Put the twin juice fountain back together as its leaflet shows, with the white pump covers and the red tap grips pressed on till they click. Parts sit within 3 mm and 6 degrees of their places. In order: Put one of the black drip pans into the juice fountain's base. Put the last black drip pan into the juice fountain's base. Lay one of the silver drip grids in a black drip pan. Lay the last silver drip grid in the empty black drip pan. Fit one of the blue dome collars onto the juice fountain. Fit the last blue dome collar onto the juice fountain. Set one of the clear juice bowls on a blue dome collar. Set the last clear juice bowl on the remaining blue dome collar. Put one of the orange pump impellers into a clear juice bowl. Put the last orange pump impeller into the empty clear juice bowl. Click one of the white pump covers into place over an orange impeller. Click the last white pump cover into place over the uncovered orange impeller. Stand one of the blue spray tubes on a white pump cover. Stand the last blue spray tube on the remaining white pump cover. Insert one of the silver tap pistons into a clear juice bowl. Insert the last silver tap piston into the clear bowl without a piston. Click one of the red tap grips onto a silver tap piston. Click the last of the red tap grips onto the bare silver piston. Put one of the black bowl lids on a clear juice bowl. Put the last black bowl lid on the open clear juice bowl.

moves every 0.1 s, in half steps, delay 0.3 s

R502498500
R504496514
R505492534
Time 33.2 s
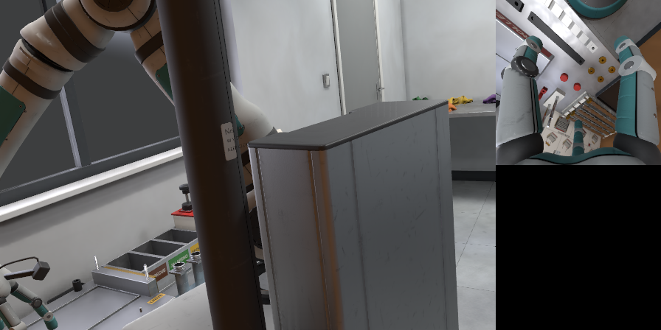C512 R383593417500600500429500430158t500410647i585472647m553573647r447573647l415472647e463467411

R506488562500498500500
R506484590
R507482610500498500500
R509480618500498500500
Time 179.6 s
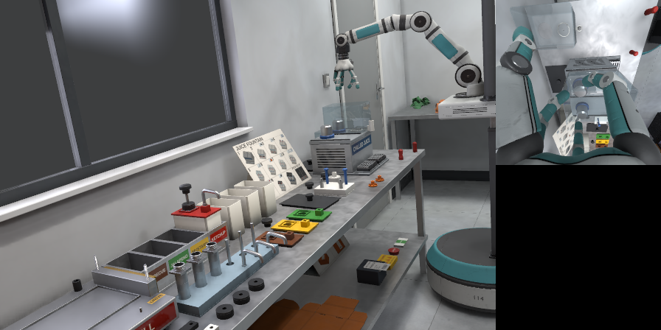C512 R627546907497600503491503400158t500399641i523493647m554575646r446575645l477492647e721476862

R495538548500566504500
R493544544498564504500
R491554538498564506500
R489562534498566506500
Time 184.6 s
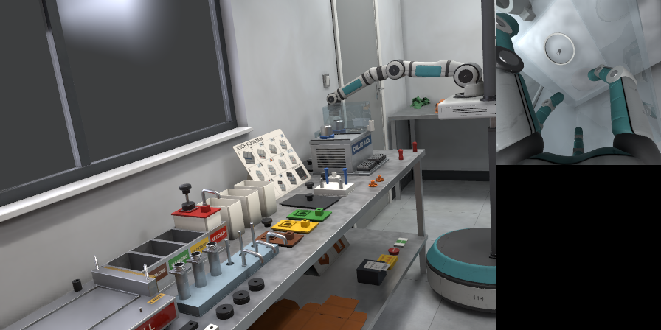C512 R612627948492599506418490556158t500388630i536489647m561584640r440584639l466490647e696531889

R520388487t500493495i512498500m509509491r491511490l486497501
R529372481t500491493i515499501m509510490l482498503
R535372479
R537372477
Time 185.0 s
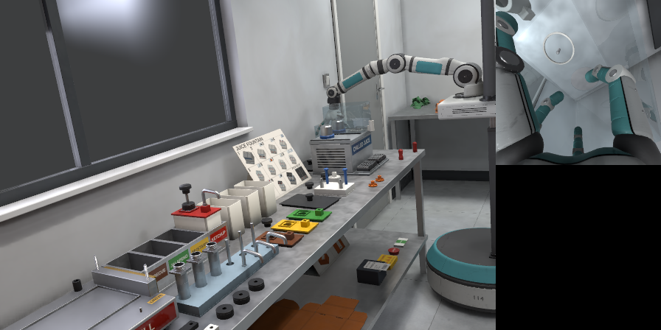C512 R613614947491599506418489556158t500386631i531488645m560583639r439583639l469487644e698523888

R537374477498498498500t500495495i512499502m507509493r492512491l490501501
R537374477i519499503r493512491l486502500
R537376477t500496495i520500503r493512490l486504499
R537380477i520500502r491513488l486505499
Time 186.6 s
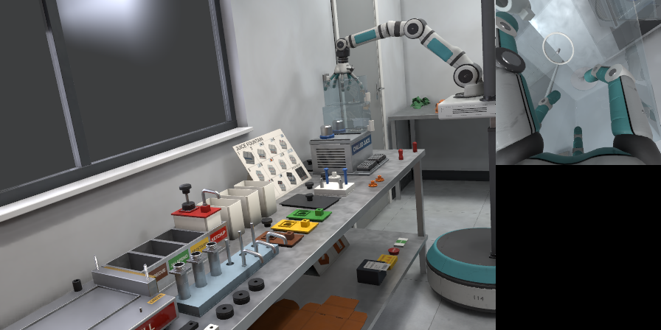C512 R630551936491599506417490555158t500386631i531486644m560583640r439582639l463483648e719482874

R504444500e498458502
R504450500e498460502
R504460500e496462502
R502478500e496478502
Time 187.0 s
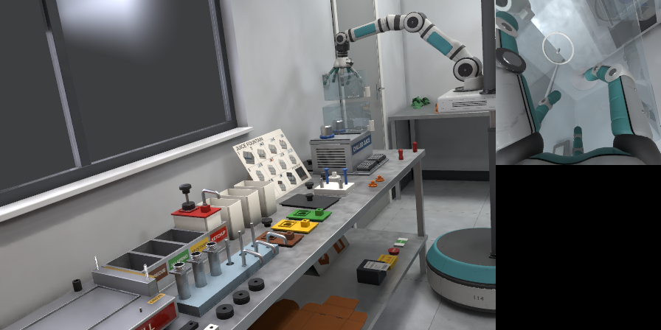C512 R630542936491599506417489555158t500386632i533485646m560583640r439582639l465484647e719474874

hold
hold
hold
hold
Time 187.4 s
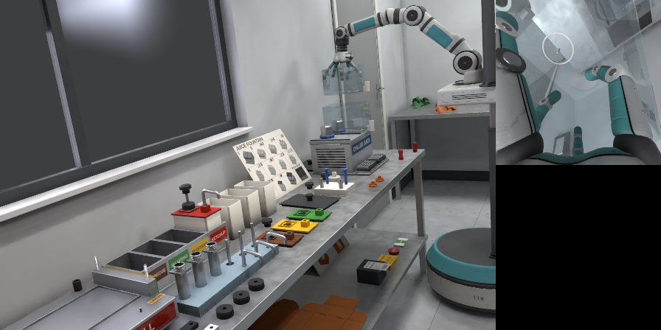C512 R630536936491599506417490555158t500386632i533485646m560583640r439582639l465484647e719466874

hold
R504494500 B500503500
B500511500
B500521500
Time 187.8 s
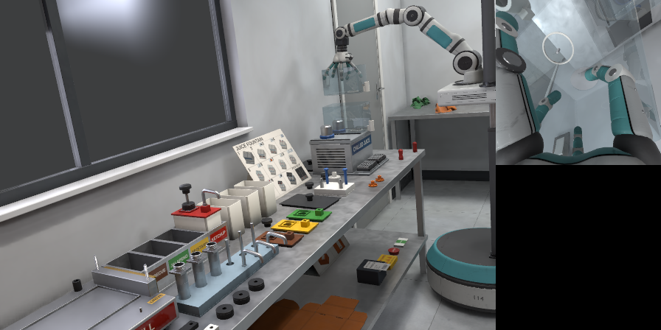C512 R630536936491599506417490555158t500386632i533485646m560583640r439582639l465484647e719466874

B500531500
B500539501
B499547501
B499554501
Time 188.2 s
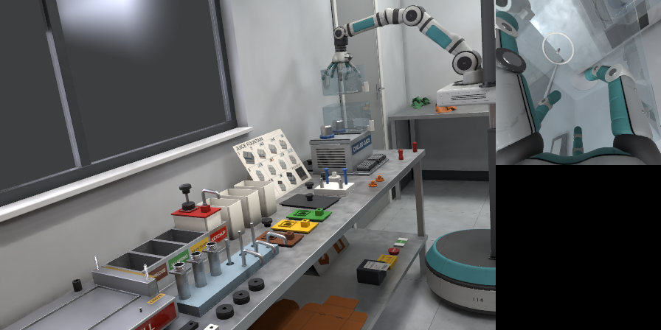C512 R627535931491599505417490555158t500386632i533485646m560583640r439582639l465484647e717466870

B500559500
B500562500
B499565501
B499566501
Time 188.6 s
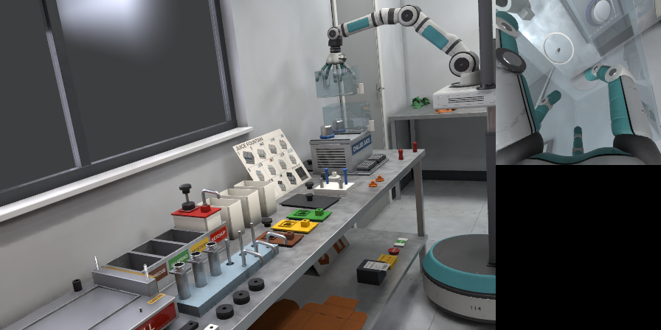C512 R615535912491599506417490555158t500386632i533485646m560583640r439582639l465484647e706466853

B500566501
B500563501
B499559501
B499554500
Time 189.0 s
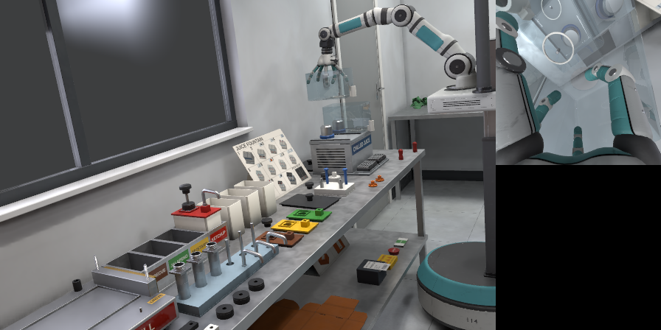C512 R599535888491599506417490555158t500386632i533485646m560583640r439582639l465484647e690466829

B500548500
B500540501
B500531501
B500522500
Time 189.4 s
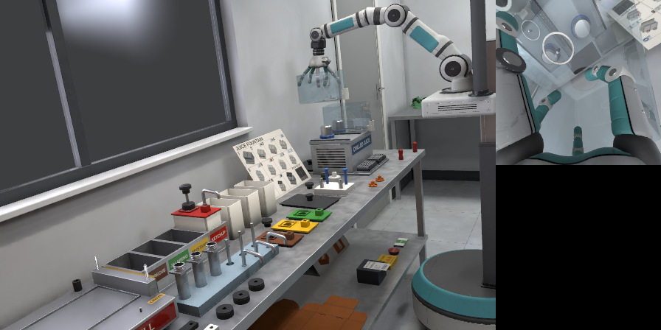C512 R584535864491599506417490555158t500386632i533485646m560583640r439582639l465484647e673466803

B500512500
hold
hold
hold
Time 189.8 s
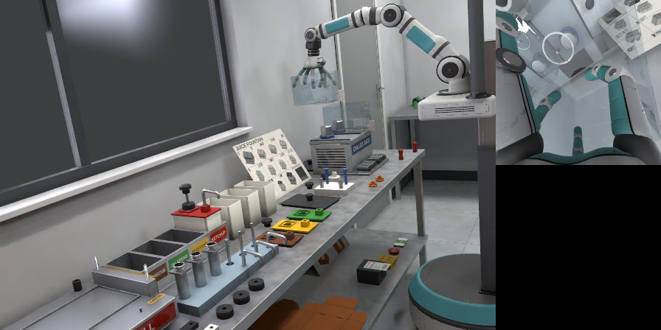C512 R578535856491599506417490555158t500386632i533485646m560583640r439582639l465484647e668466795

hold
hold
hold
hold
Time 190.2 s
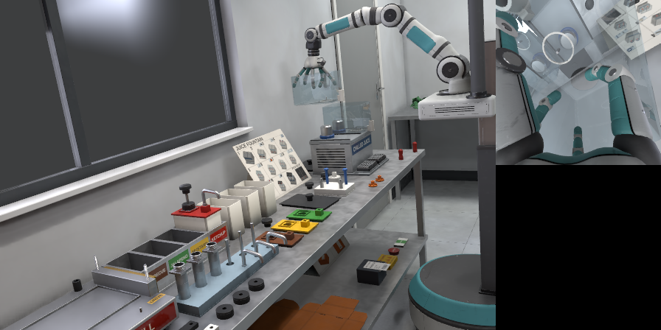C512 R578535856491599506417490555158t500386632i533485646m560583640r439582639l465484647e668466795

hold
R514510490500502500500
R525526479500504500500
R537540469498504502500
R545548465498504502500
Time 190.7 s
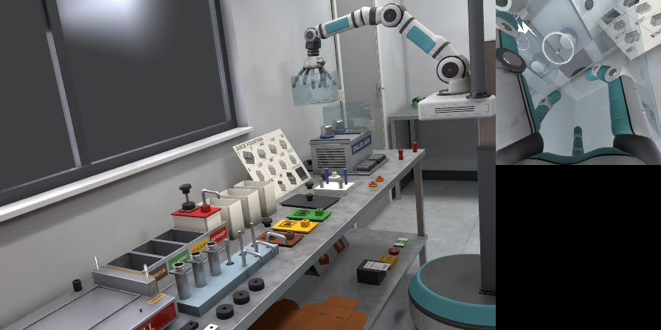C512 R578535856491599506417490555158t500386632i533485646m560583640r439582639l465484647e668466795

R549554465
R549556467
R547554471500498498500
R543548477500494496500
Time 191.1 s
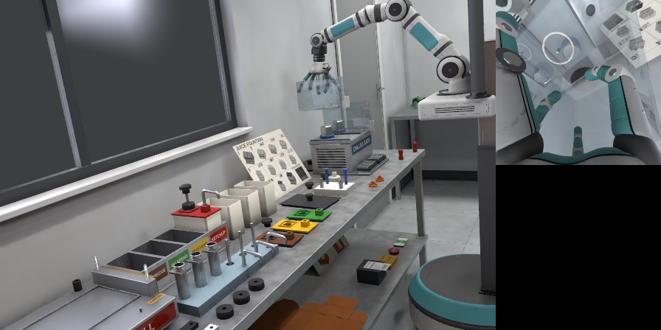C512 R585545850490599506419489557158t500386632i533485646m560583640r439582639l465484647e674460790

R530540487
R514532496
R506518500
hold
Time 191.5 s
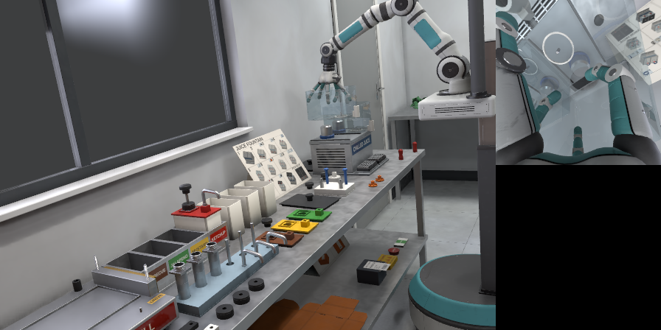C512 R594557843491599506418489556158t500386632i533485646m560583640r439582639l465484647e678456787

hold
hold
hold
hold
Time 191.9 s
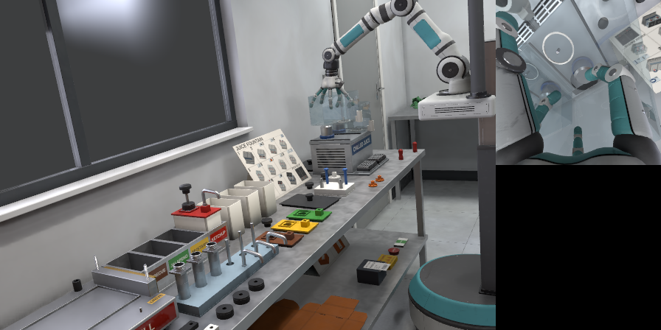C512 R596562843491599506417490555158t500386632i533485646m560583640r439582639l465484647e678457787

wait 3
R504510498502500500500
R502526496504500500500
R502544494506500500500
R502552494506498498500
R502548496506498498500
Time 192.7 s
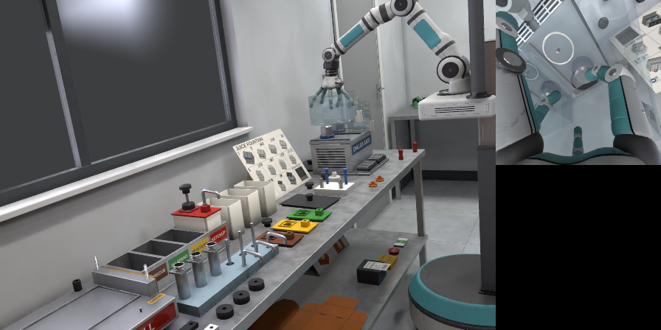C512 R596564843491599507417489555158t500386632i533485646m560583640r439582639l465484647e677457787

R502538498504498498500
R504526498
R504516500
R504510500
